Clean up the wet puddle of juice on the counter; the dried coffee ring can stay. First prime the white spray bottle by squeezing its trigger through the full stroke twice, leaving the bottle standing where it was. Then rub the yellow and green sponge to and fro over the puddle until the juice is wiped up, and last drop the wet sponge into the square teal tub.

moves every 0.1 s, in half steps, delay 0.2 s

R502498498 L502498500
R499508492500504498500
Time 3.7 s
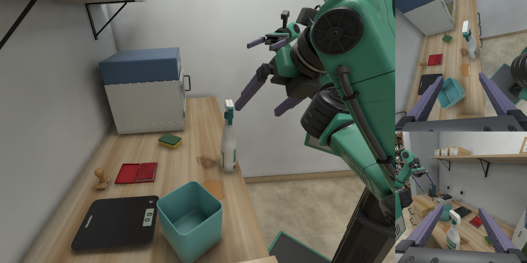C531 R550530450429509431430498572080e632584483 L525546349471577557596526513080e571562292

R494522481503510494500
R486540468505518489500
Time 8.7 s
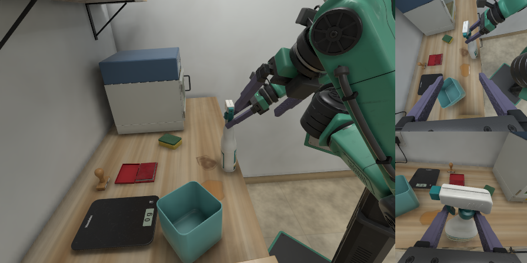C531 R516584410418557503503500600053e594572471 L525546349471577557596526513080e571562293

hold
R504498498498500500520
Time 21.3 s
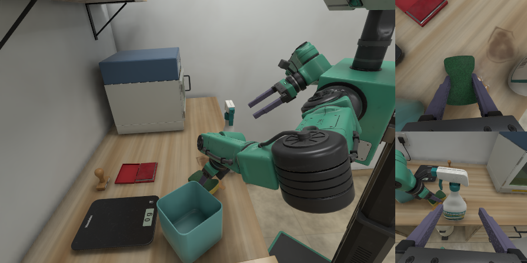C531 R539578417418557503503500600080e606567481 L494631384465588532568500573044e532547303

L557500462500514500500
L557500462500514498500e554468482
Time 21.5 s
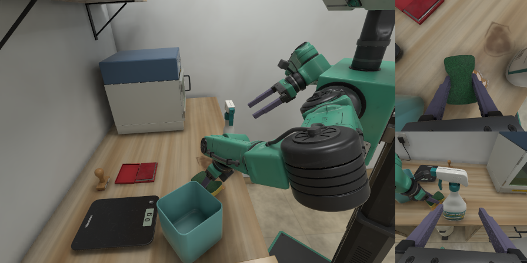C531 R539578417418558503503500600080e606567481 L498631382467588533571500571044e535545301

L544500471500510498500e544476487
L528500483500508500500e525482495
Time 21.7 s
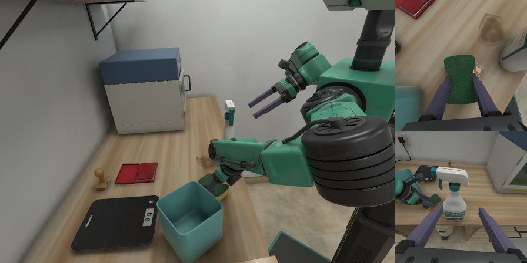C531 R539578417418557503503500600080e605567481 L504631378468588535574500567044e541541299

L512502499498506500500
L498500518498506498500
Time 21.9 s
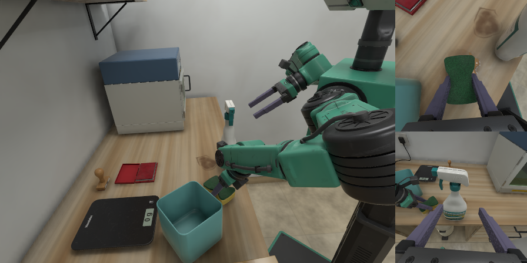C531 R540578417418557503503500600080e605567481 L507631375469588536577500564044e546538298

L485500539500510498500
L477500556500514500500
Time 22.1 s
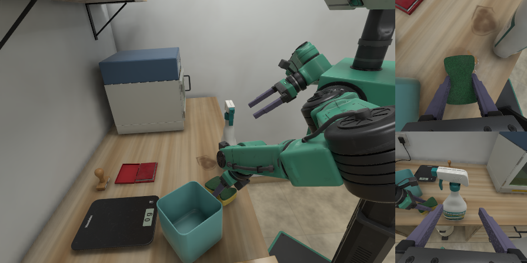C531 R540578417418557503503500600080e606567481 L508631376470588536578500563044e547537298

L474500563500514500500
L475500561500514500500
